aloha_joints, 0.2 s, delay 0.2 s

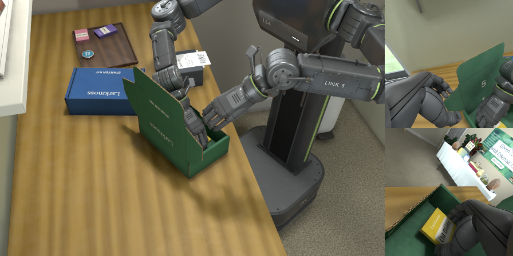R joints 69 18 -78 76 93 -60 -41, 529 48 49, -1 1 -100, 0 100 1, 51, tips 12 8 104, 18 71 105, 3 72 105, -10 71 102, -23 68 91. L joints 106 56 -96 104 91 -53 52, 559 153 265, -7 -42 -91, -99 14 0, 36, tips 12 -15 104, 18 -64 105, 4 -64 105, -10 -64 102, -23 -66 92. Torso joints 708. Base. Camera 1058 618 958, -45 -50 -74, -75 66 1
[1.857, 0.977, -1.673, 1.824, 1.594, -0.917, 0.900, 0.44, 0.012, -0.015, 0.104, 0.018, -0.064, 0.105, 0.004, -0.064, 0.105, -0.010, -0.064, 0.102, -0.023, -0.066, 0.092, 1.206, 0.315, -1.361, 1.326, 1.627, -1.044, -0.708, 0.63, 0.012, 0.008, 0.104, 0.018, 0.071, 0.105, 0.003, 0.072, 0.105, -0.010, 0.071, 0.102, -0.023, 0.068, 0.091, 0.708, 0.000, 0.000, 0.000]

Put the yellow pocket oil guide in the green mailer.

[1.856, 0.978, -1.672, 1.825, 1.594, -0.916, 0.900, 0.45, 0.012, -0.015, 0.104, 0.018, -0.064, 0.105, 0.004, -0.064, 0.105, -0.010, -0.064, 0.102, -0.023, -0.066, 0.092, 1.148, 0.296, -1.368, 1.274, 1.604, -0.998, -0.762, 0.45, 0.012, 0.024, 0.103, 0.018, 0.064, 0.104, 0.003, 0.066, 0.105, -0.010, 0.068, 0.101, -0.023, 0.068, 0.091, 0.708, 0.000, 0.000, 0.000]
